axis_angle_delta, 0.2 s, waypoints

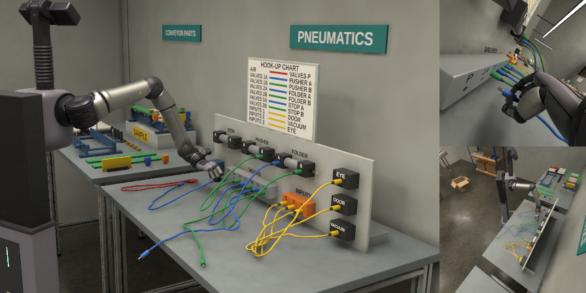R 429 -513 903, 13 -53 -84, -49 -77 41, 2, tips 15 29 90, 15 49 92, 6 37 53, -8 36 47. Base. Camera -1214 -1454 1488, 84 49 -23, 50 -87 1

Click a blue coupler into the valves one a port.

position: 0.5 -0.3 0.0; gripper: 0.0; thumb: 0.3 2.2 -1.5; index: 0.5 -2.2 -1.7; middle: 0.0 0.0 0.0; ring: 0.0 0.0 0.0
base: 0.0 0.0 0.0
